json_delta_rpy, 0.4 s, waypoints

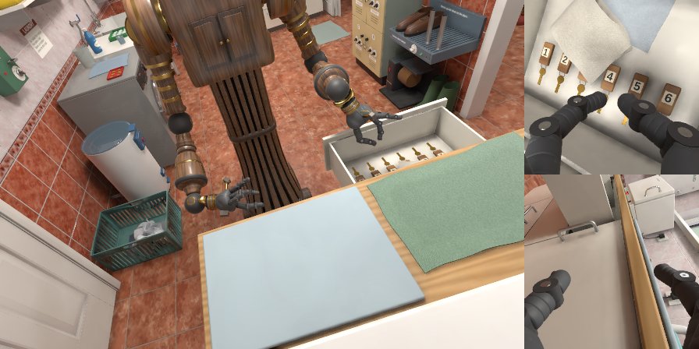R 505 -65 151, 27 96 -5, 21 -1 98, 78, tips 0 -49 145, 23 103 129, 0 48 147, -23 103 129. L 448 405 195, 36 43 -83, 28 -90 -35, 9, tips 0 15 145, 23 -102 130, 0 -12 147, -23 -102 129. Camera 1169 -10 934, -70 -1 -71, 22 95 -23

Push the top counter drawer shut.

{"right": {"position": {"x": -0.1, "y": -0.1, "z": 0.0}, "thumb": {"thumb_x": 0.0, "thumb_y": 0.4, "thumb_z": -0.1}, "index": {"index_x": 0.0, "index_y": -0.4, "index_z": 0.7}, "middle": {"middle_x": 0.0, "middle_y": 0.4, "middle_z": 0.0}, "ring": {"ring_x": 0.0, "ring_y": 0.3, "ring_z": 0.2}}, "left": {"position": {"x": -77.7, "y": -22.6, "z": 22.3}, "rotation": {"roll": -4.8, "pitch": 6.2, "yaw": 6.7}, "grip": 0.00, "thumb": {"thumb_x": 0.0, "thumb_y": -8.0, "thumb_z": -2.8}, "index": {"index_x": 0.0, "index_y": 3.3, "index_z": 3.2}, "middle": {"middle_x": 0.0, "middle_y": 11.4, "middle_z": -4.9}, "ring": {"ring_x": 0.0, "ring_y": 1.8, "ring_z": 1.7}}}
